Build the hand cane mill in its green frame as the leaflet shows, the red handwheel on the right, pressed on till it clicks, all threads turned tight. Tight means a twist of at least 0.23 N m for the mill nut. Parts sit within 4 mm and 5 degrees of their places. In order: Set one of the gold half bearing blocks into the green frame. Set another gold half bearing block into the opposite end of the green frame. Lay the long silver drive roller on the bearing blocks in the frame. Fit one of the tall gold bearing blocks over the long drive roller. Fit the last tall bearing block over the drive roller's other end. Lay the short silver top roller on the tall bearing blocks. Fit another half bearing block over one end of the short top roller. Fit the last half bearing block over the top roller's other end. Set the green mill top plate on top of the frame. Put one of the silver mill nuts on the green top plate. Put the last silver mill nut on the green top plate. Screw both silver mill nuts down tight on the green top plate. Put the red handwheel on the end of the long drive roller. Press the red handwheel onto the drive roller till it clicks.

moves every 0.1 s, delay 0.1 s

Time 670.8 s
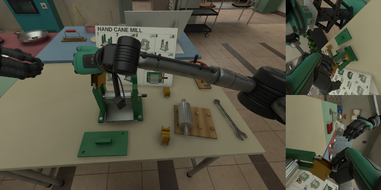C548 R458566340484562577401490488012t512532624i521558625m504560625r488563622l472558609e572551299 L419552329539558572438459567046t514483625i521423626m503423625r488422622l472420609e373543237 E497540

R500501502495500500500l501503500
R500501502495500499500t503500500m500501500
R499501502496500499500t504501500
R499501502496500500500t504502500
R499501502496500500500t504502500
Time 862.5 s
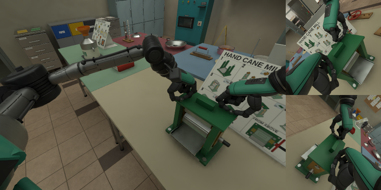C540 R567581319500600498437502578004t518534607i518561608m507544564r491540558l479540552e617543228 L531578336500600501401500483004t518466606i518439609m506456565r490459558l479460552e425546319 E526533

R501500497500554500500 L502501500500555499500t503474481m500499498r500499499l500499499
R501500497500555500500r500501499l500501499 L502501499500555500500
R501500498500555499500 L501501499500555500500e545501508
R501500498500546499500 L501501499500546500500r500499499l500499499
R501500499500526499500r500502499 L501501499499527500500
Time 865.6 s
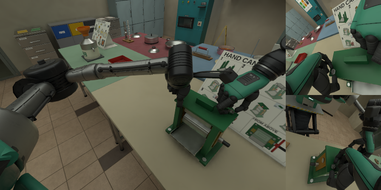C540 R566581319500600498401499484013t518527606i517566608m507544574r490540566l479539560e606545247 L530579336501600501468502405013t517473606i517434608m506456574r490460566l479461560e437544322 E526533

Ri500495500 Li501505500
Rt500502500i500495500 Li501505500
Ri500500499 Lt500499500i500501499
Rt500502500i500501499 Li500503498
Rt501506497i502491496m500500499r500500499l500500499 Lt501489494i502513492m500500498r500500498l500500498
Rt502516491i504481490m500500497r500500497l500500497 Lt503479487i505522485m500500497r500500497
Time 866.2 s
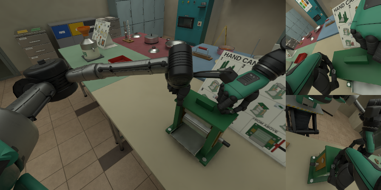C540 R566581319500600498401499484006t518532606i518562608m507544574r490540566l479539560e606545247 L530579336501600501468502405005t517468606i518439608m507456574r490460566l479461560e437544322 E526533

Rt503525483i506474481 Lt504475483i506526481m500500497l501500497
R500500500500501500500m500500497r500500497 L500500499500501500500m500500497r500500497
R501500500500511500500t503527481i506473480m500500497r500500497l501501498e507498491 L500500500500511501500t504473482i507527480m500500497r500500497l501499497e490497499
R502500500500524500500m500500497l501501498 L500500500500525501500i506527480m500500497
R502501500500538500500m500500497r500500497l501501498 L501500500500538500500m500500497r500500497l500500498
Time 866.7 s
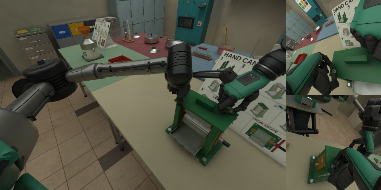C540 R566581319500600498401500489004t518533606i518561608m507544570r491540562l479539556e607545246 L530579336501600501463501407004t518467606i518439608m507456569r490460562l479460556e436543322 E526533

R502501500500546500500m500500497r500500497l500500498 L501501501500546500500i507528479m500500497l500500498
R502501500500550500500e521495462 L502501501500549500500m500500497r500499497l500500498
R503501500500549500500t505526480m500500497r500501497l500500498 L502501501500549500500e485501495
R503501501500535500500 L502501500500536499500m500500497l500499498
L502501500500519499500t501475481m500499498r499499498
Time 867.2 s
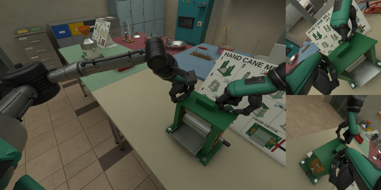C540 R567581319500600498419501559004t516534607i519561608m507544566r491540559l479540553e617543230 L531579336500600501410500457004t520466607i518439608m507456565r491459558l479460553e425544319 E526533

Rm500501498r499501499l500501499
R502501501
R502501501500501500500 Lr500498499l500499499
Rr500501499l500501499
hold
R503501501500505500500 L502501500500505500500
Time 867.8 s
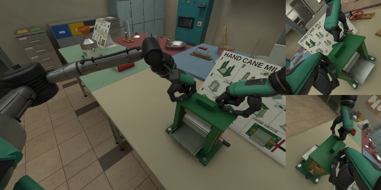C540 R567581319500600498428501570004t516534607i519561608m507545563r490542557l478541552e618542228 L531579336501600501404501472004t519466607i518439609m507455563r490457556l478458551e424544319 E526533

R503501501500517500500 L502501500500517501500
R503501501500523500500 L502501500500523501500
R503501501500517500500 L502501500500516500500
hold
Rt507526480r500501500
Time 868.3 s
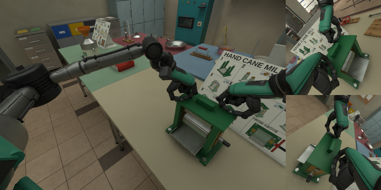C540 R567581319499600499445501584004t515534607i519561608m507545563r490542556l478542551e619542225 L531579337501600501400501494004t520466607i518439609m507455563r490457556l478458551e426545319 E526533

hold
L502501500500501501500
R503501500499511500500 L502501500500511501500
R503501500499523500500 L502501500501522501500
R503501500500522500500 L502501500501521500500
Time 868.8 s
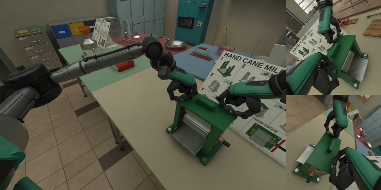C540 R567581319499600498449501586004t516534607i519561608m507545563r490543556l478542551e619541225 L531579337501600501400501499004t520466607i518439609m507455563r490457556l478458551e426545320 E526533

L502501499500511500500
hold
hold
R503501500499511499500t508527479i506473480 L502501499500513501500
R503501500499519499500 L502501499500524501500e516500504
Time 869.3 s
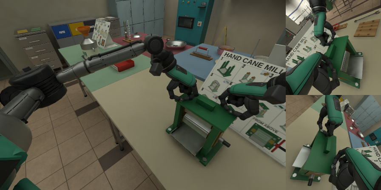C540 R567581319499600499466501594004t516534607i519561608m507545563r490543556l478542551e619541224 L531579337501600501401501517004t521466607i518439609m507455563r490457556l478458551e429547320 E526533

R503501500500516500500 L502501499500521501500t499475481i507528478
R503501500500508500500
hold
L501501498500501500500
hold
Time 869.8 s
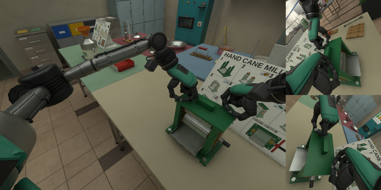C540 R567581319500600499483501598004t516534607i518561608m507545563r490543556l478542551e619540224 L531579337501600501408501538004t522466607i518439609m507455563r490457556l478458551e433547321 E526533

hold
R503501499500511500500 L501501498500513501500
R503501499500519500500 L502501498501524501500t497475480i507528477
R503501499500516500500 L502501498500521501500
R503501499499508500500 L501501498500510501500
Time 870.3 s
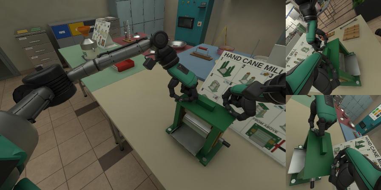C540 R567581318500600499494501600004t516534607i518561608m507545563r490543556l478542551e619540225 L532579337501600501414501552004t522466607i518439609m507455563r490457556l478458551e436547322 E526533

hold
Rt508527479i506473481
hold
L501501498500507501500
L501501498501516501500
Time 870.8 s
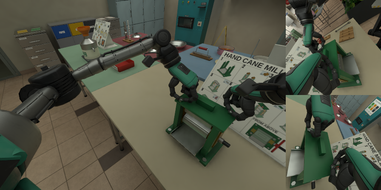C540 R567581318500600498500502600004t516534607i519561608m507545563r490543556l478542551e618540226 L532579337501600501419501558004t522466607i518439609m507455563r490457556l478458551e438547322 E526533

L501501498500518501500
L501501498500512500500
Lt495475480i506529476
hold
hold
